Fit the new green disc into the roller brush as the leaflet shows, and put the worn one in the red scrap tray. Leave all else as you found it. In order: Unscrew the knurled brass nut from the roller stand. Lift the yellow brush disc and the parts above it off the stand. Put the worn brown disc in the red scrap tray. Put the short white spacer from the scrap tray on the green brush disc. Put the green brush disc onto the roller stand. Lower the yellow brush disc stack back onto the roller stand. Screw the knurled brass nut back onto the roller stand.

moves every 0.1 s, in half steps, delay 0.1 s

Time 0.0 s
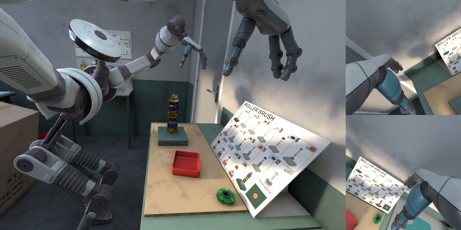C519 R554505352500600500599500510119t521486652i530630654m506630655e427483306 L532510508500600499401500489119t521514652i530370654m506370654e457503597

hold
B495500500
B484500500
B474500500
B473500500
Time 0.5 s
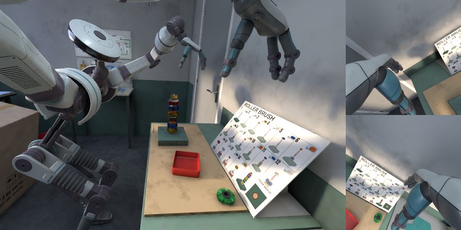C519 R550506352500600500599501510119t521486652i530630654m506630655e421483306 L528511507499600499401499489119t521514652i530370654m506370654e451503596

B483500500
hold
hold
hold
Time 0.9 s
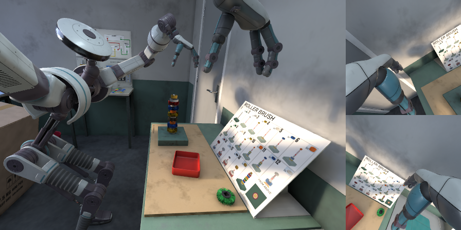C519 R544505351501600500599499510119t521486652i530630654m506630655e416483305 L522510506500600500401500489119t521514652i530370654m506370654e447503596

hold
hold
hold
hold
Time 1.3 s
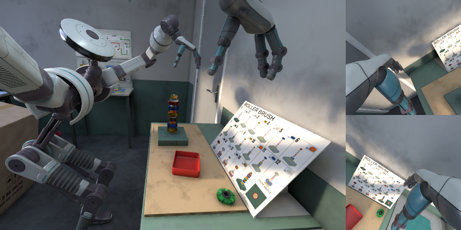C519 R544505351501600500599499510119t521486652i530630654m506630655e417483305 L522509506500600499401500489119t521514652i530370654m506370654e447503596

hold
hold
hold
R492500510t500502501i500498501m500497500 L494502497497500499500t500498501i500502501m500503500
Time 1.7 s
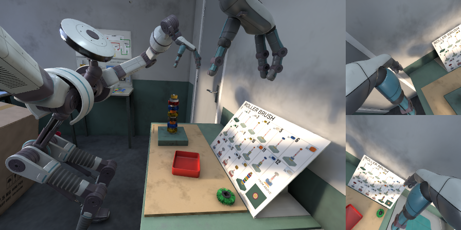C519 R545506351500600500599500510119t521486652i530630654m506630655e417483305 L523510507500600499401500489119t521514652i530370654m506370654e447503596

R490504522t500506501i500494501m500494500 L490508494495500499500t500494501i500506501m500506500
R484510544t500509501i500491501m500491500 L488518491490500499500t500491501i500509501m500509500
R478514564t500510501i500490500m500489500 L483526487486500499500t500490501i500510500m500511500
R468518584t500511500i500490500m500489500 L475536482480500498500t500490500i500510500m500511500
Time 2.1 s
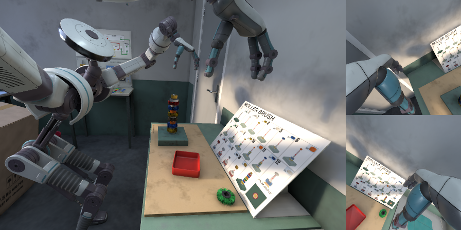C519 R542507357500600500599500510108t521494653i530621655m506623654e416482306 L521512504501600494401500489108t522506653i530379655m506377654e446505597

R464520596t500511500i500490500m500489500 L468540477476500498500t500489500i500510500m500511500
R460522601t500511500i500490500m500489500 L466546474473500497500t500489500i500510500m500511500
R460524601t500511500i500489500m500489500 L466548474471502498500t500499500i500501500m500501500e469544537
R461524600t500511500i500489500m500489500 L466548474471502498500t500486500i500508500m500505500
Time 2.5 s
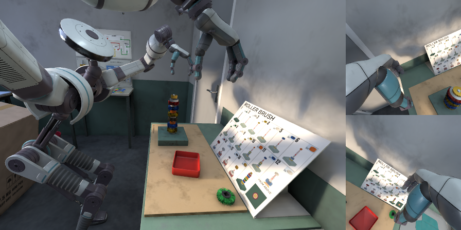C519 R533512379501600499599499510078t521509653i530607655m506607654e415476310 L514522498503597475401500489082t522493653i530391655m506391654e441515605

R461522600t500510500i500489500m500489500 L465548472471500498500t499500500i500501500m500501500
R462522601t500510500i500490500m500489500 L467552471473500497500t500497500i500504500m500505500
R461524600i500495500m500495500 L468560473473502497500t500492500i500506500m500504500
R463524599t500502500i500496500m500496500 L471566475476502498500t502471497i500519499m500510499
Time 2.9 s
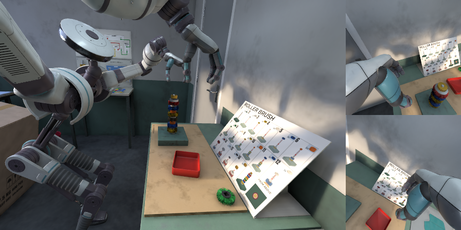C519 R525517400501600499599499510054t521521653i530595655m506595654e416467317 L507533491505590457401500489074t521489654i530395655m506394654e435525611

R464522600t500502500 L476570475478500499500t500500499i500501500m500501500e472544523
R462524601t500505499i500494499m500497499 L484574477483500499500t499508500m500499500
R461524600t500501500i500499500m500499500e532472542 L489576481488500500500
R461524600t500501500i500501500e551492531 L494578485493500500500t500507500
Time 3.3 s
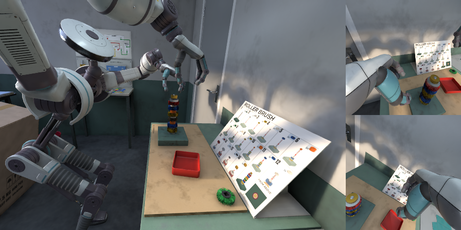C519 R517522422501600499599499510047t522524653i530590654m506592654e420458327 L503548486505585447401500490069t521486653i530397655m506396654e431534615

R465524598t500499500e569506527 L498578485
R464524596m500501500e577512529 L502574487
R464524596e573506538 L501568490
R466522588e567504542 L502556492
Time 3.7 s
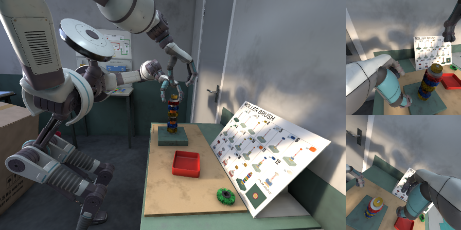C519 R511526440501600499599499510050t522523653i530593655m506593654e431459332 L503561483506584446401500490072t521488653i530396655m506396654e431540615

R470516576e564510537 L499544494
R479512552e552514525 L500528496
R488508530e534512515 L501518497
R494504513 L501508497
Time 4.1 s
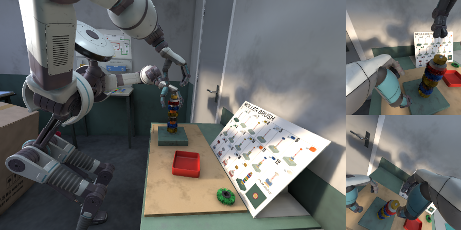C519 R505530454501600499599499510050t521523653i530593655m506594654e445461341 L503570482506584446401500490072t521488653i530396655m506396654e431544615

R498500504501500502500
hold
R500500500
R500502500t500501500i500498500m500498500
R502508499t500500501i500499500m500499500
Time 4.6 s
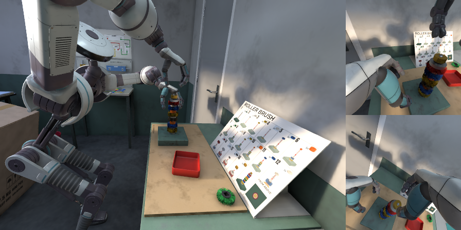C519 R505530455500600500599500510050t521523653i530593655m506594654e445461341 L502570482506584446401500490072t521488653i530396655m506396654e431545615

R502518496t501512498i500492498m500496499
R502536492t500501500i500499500m500499500
R503550489t500503500i500499500
R503556489t501515497i500491499m500494499
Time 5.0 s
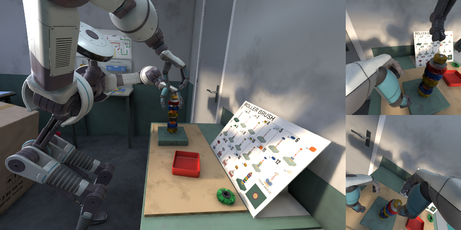C519 R505535454500600500599500510041t522529653i530589654m506591654e447462340 L502570482506584446401500490072t521488653i530396655m506396654e431545615

R502552492t500499500i500500501m500499500e518518494
R500540496t500504500i500497500m500498500
R502526499t499490502i500505501m500502501
R500514500
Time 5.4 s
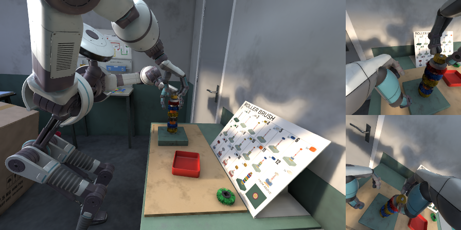C519 R505544452500600500599500510035t522532653i530586654m506589654e450465340 L503570482506584446401500490072t521488653i530396655m506396654e431545615

Ri500503500
R500500500t500498500
hold
Rt500503500i500498500m500498500
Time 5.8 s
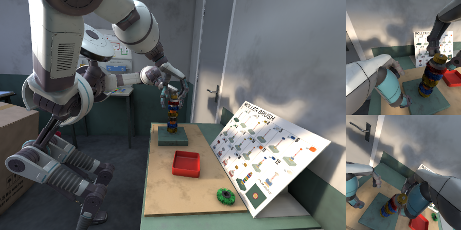C519 R505546452500600500599500510042t521527653i530589654m506589654e450465340 L503570482506584446401500490072t521488653i530396655m506396654e431545615

Rt500506500i500495500m500495500
Ri500491500
Rt500505500i500495500m500495500
Rt500504500i500495500m500495500
Rt500499500i500501500m500495500
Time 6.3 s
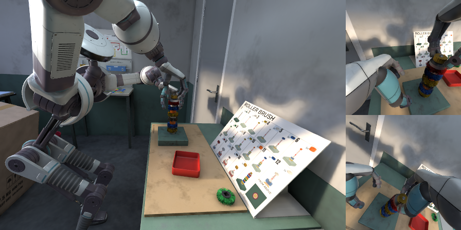C519 R506546452500600500599500510031t522532653i530583655m506584654e450465340 L503570482506584446401500490072t521488653i530396655m506396654e431545615

Rt501512497i500491498m500497499
Rt502525492i500483495m500494497
R500500500500494500500t504536487i500475492m500492496
R501500502500464500500i499476491
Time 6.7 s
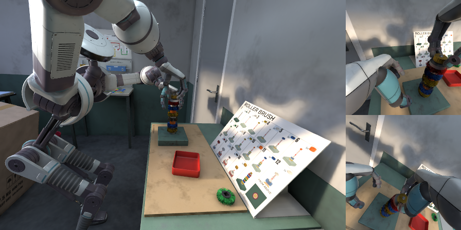C519 R505546452500600500599500511024t521535653i530582655m506577653e450465339 L503570482506584446401500490072t521488653i530396655m506396654e431545615

R503500501500430500500t505535488i499474491m500493498
R504498500503414501500t506533488m501494498e512588421
R504498500503416501500t506531489i499477492m501495498
R503500501503420501500t505526492i498480494m500497499e522584450
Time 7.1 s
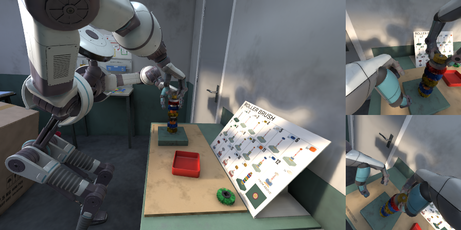C519 R506546452500600499583500555022t520536653i531582655m506576652e452480326 L503570482506584446401500490072t521488653i530396655m506396654e431545615

R502500503501422502500t504521494i498483495m500499500
R502500503501422502500t504518495i499485496
R502500503503422501500t503515496i500486496m500501500e544570492
R502500503501418502500t503513497i500488497
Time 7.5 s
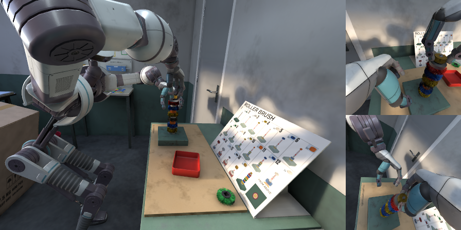C519 R506546453501600499541500591023t521536653i530582655m506576653e458494321 L503570482506584446401500489072t521488653i530396655m506396654e432545615

R501500502501414502500t502513497m500501500
R500500504501420502500t502514496i499486496
R499500503501450502500t502516496i499485496m500499500
Rt502518496i499484496m500498500
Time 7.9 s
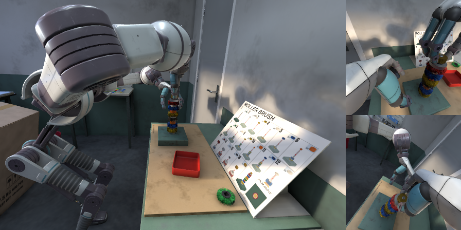C519 R506546453501600500491500600024t522535653i530582655m506577653e467502324 L503570482506584446401500489072t521488653i530396655m506396654e431545615

Rt502520494i500483495m500497499
R498500501499500503500t502521494i500482495
Rt502519495i500484496
Rt502516496i499485496m500499500
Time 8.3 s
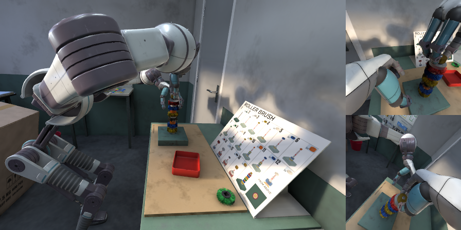C519 R506546453500600501483499599023t521536653i530582655m506576653e469504326 L503570482506584446401500490072t521488653i530396655m506396654e431545615

Rt501511497i499490497
R498500501500496500500t500503499i500497499m500499500
R498500501500498500500t501500500i501500500m500500499
R500500500500518500500i501501500m500501500e489494493
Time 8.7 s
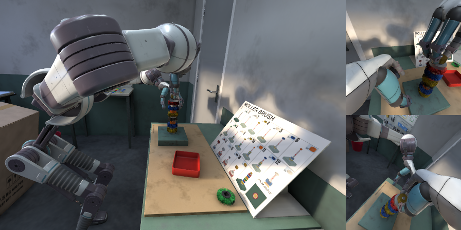C519 R506546453500600501482499598025t521534653i530583655m506576653e469504326 L503570482506584446401500490072t521488653i530396655m506396654e431545615

R500500500500542500500t501500500i500501500m500502500
R497498499500554500500i500501500m500502500
R496498498500556500500t500498500i500504500m500504500e461468481
R499500498499556498500t500494500i500507500m500508501
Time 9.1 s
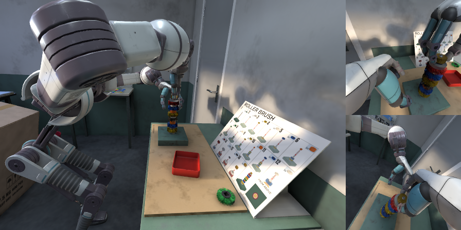C519 R506545453499600500516500599029t521533653i530585655m505579653e462498322 L502570482506584446401500490072t521488653i530396655m506396654e431545615

R500500500499556498500t500490499i499509499m500512501
R500498500501556497500t500489499i499509499m500514501
R501498502502550499500t500489500i500509500m500514501e472460503
R506496510500530500500t500489500i500510500m500513501
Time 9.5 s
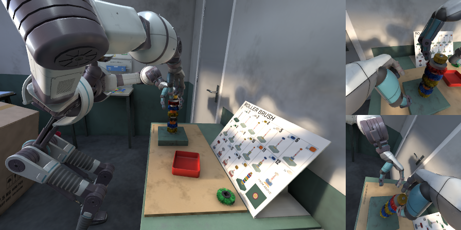C519 R506545453500600500552500585054t521521653i530596654m505594654e455489322 L502570482506584446401500490072t521488653i530396655m506396654e431545615

R518496519t500489500i500510500m500512500
R538498522499502498500t500490500i500509500m500510500
R552502521i500506500
R551500528
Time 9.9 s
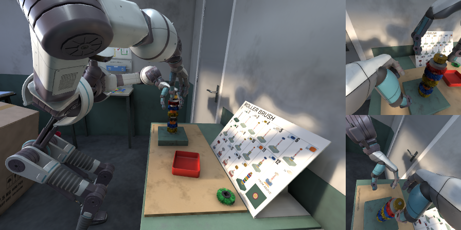C519 R513545457500600500556500583078t521508653i530607655m505607654e459486328 L503570482506584446401500490072t521488653i530396655m506396654e432545615

R541500538
R519500552e531486544
R495500554t502502500e523482540
R468498544t505502501
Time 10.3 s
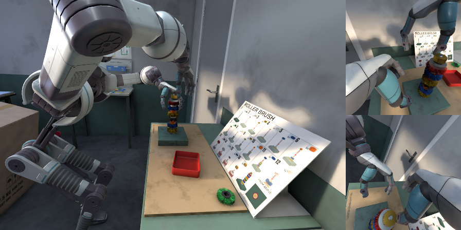C519 R518545466499600500556501583080t516508653i530608655m505608654e465484336 L503570482506584446401500490072t521488653i530396655m506396654e432545615

R450498525t507501501
R442500497t508498501
R450500471t506494500
R473500451t503492500
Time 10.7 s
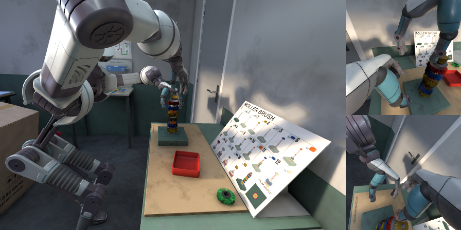C519 R508545468500600500556500583075t525512654i530608655m505608654e462481335 L502570482506584446401500490072t521488653i530396655m506396654e431544615

R498500445t499493500
R526500454
R544500472t496498499
R551500500t495501499e519514509
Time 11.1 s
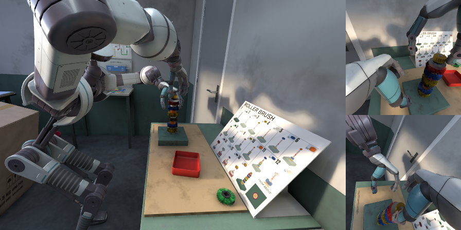C519 R512544458500600500556500583085t525502653i530608655m505608654e459485328 L502570482506584446401500490072t521488653i530396655m506396654e431544615

R547500525t495504500
R529502545t497506500
R502498555t501507501
R472498547t503506500
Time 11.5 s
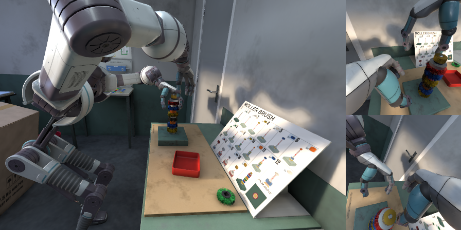C519 R518545465500600500556500583081t516506652i530608655m505608654e465484336 L503570482506584446401500490072t521488653i530396655m506396654e432545615

R453498530t506504501
R444500503t508500501
R447500478t507495501
R467500457t505492500e473516454
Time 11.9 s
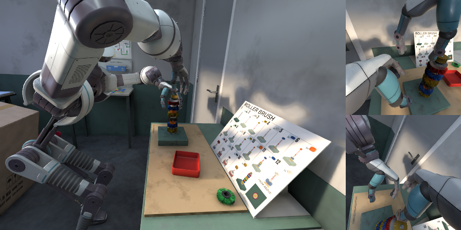C519 R510544469500600500556500583072t522516653i530608655m505608654e464480338 L503570482506584446401500490072t521488653i530396655m506396654e431545615

R491500445t501491500
R522500450t498493499
R541500467t495495499
R553502495t495499500
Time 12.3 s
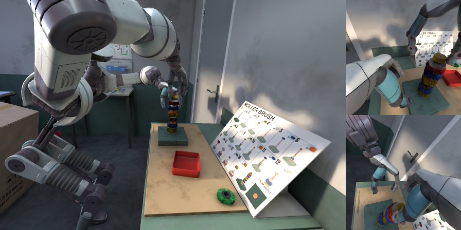C519 R511544458500600500556500583084t525503653i530608655m505608654e459485328 L502570481506584446401500490072t521488653i530396655m506396654e431545615

R550502514t495502500
R530502515t497504500
Rt499506500
R498498501t500505500
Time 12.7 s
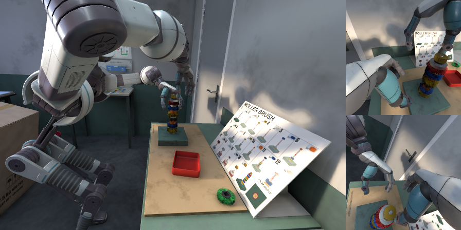C519 R518545460500600500556500583082t520505653i530608655m505608654e462485332 L503570482506584446401500490072t521488653i530396655m506396654e431545615

R497498499t501504501
hold
Rt502502501
R500500516
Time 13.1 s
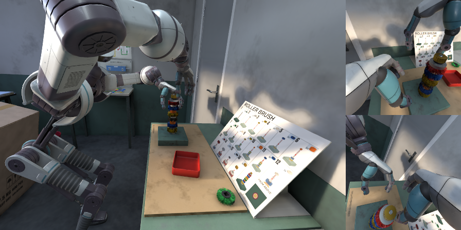C519 R518544460500600500556500583079t520509653i530608655m505608654e462485332 L503570482506584446401500490072t521488653i530396655m506396654e431545615

R501500537t502501500
R488502547t503500500
R468502544t505500500e509482527
R453500523t508499500e496488505
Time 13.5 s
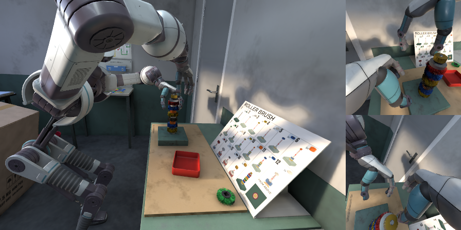C519 R517544467500600500556500583076t516512653i530608655m505608654e464483336 L503570482506584446401500490072t521488653i530396655m506396654e432545615

R446500495t509495500
R456498468t507492500
R476500451t503490500
R506500448t498491500
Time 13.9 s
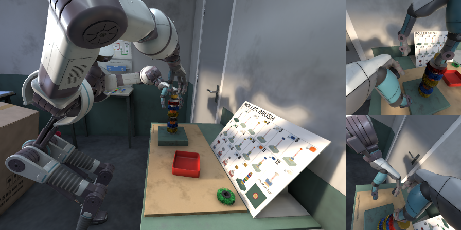C519 R507544464500600500556500583079t527509653i530608655m505608654e460482332 L502570482506584446401500490072t521488653i530396655m506396654e431545615

R531502458t496495500
R547502481t495498500
R552500506t494502500
R541500529t495505500
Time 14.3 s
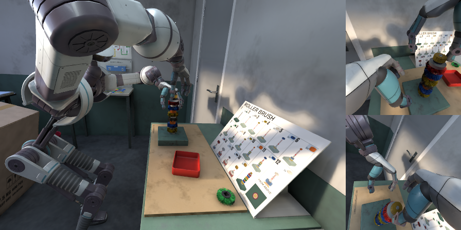C519 R514544459500600500556500583088t524499653i530608655m505608654e459485329 L502570482506584446401500490072t521488653i530396655m506396654e431545615

R521500548t498508500
R495500550t501509500e521484539
R470498543t505509501
R452498521t508505501
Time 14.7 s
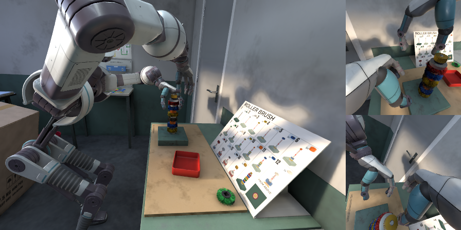C519 R517544467500600500556500583080t513508652i530608655m505608654e465483336 L503570482506584446401500490072t521488653i530396655m506396654e432545615

R443500499t512501501
R455500471t510495501
R476502451t506490501
R506500448t501489500
